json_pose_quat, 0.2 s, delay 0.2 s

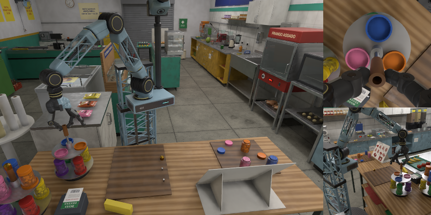R 323 -580 334, -1 0 -100, -19 98 0, 17, tips 0 -21 175, 30 94 176, 0 19 177, -30 94 177. Base. Camera 1375 -521 899, -79 42 -45, 47 88 0
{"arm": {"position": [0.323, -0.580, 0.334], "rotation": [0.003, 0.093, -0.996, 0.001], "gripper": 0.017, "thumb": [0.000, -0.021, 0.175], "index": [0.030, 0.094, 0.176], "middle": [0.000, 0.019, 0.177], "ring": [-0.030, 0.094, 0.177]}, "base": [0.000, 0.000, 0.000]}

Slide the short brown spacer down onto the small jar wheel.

{"arm": {"position": [0.323, -0.580, 0.287], "rotation": [0.003, 0.093, -0.996, 0.002], "gripper": 0.002, "thumb": [0.000, -0.010, 0.171], "index": [0.030, 0.094, 0.177], "middle": [0.000, 0.001, 0.170]}}
